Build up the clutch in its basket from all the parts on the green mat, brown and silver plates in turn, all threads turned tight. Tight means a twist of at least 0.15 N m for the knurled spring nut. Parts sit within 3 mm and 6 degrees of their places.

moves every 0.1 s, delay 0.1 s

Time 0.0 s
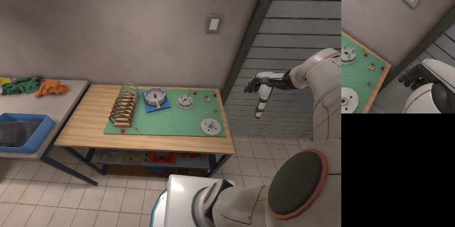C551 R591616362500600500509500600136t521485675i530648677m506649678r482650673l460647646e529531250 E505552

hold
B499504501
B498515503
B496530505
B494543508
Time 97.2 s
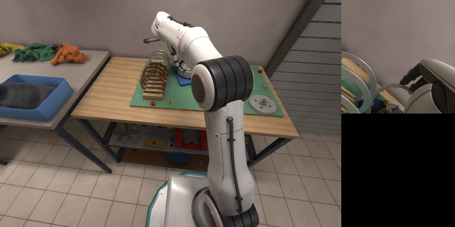C552 R511602452529594518516476596091t522490677i521641678m509564589r486561579l469559572e525542309 E505552

R510485499501500505500
R510486499501501505500
R508490499501500504500
R506492499501500503500
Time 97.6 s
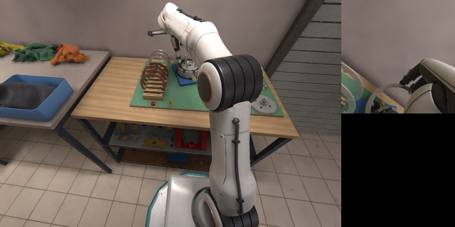C552 R515596452521596519518477596091t522490677i521641678m509564589r486561579l469559572e528540307 E505552

R504495499
hold
hold
hold
R501499499500500501500
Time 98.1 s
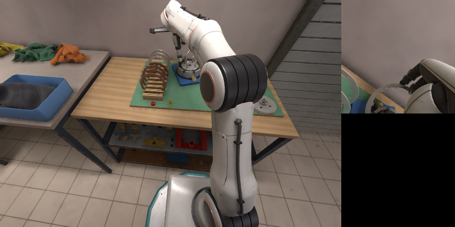C552 R516595452520596519519477595091t522490677i521641678m509564589r486561579l469559572e529539307 E505552

R502498498499499502500t499517503i501484503
R504497497499498504500
R507496496499497508500
R510495494498496511500
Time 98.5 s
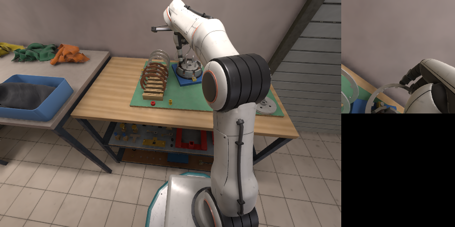C552 R517595451514597518518480596091t521491677i522641678m509564589r486561579l469559572e531538306 E505552

R514494493497495514500
R515494493497494516500
R516495492497493518500
R517496491497493519500
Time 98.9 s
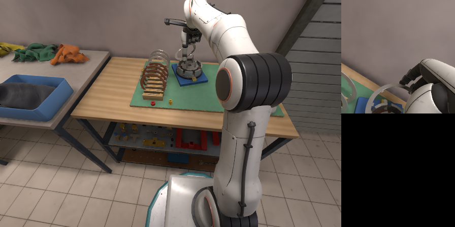C552 R520594449494599514513487598091t521491677i522641678m509564589r486561579l469559572e535537304 E505552

R518499491497492521500
R518502491496492522500
R518505492496493521500t501516503
R515508493497494518500
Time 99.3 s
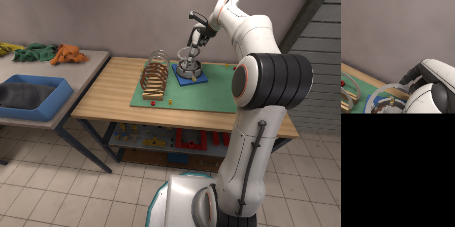C552 R526594445463593506505495600091t520491677i522641678m509564589r486561579l469559572e543537304 E505552

R510510495498495512500
R506511497498497508500
R503508498499499504500
R501505498
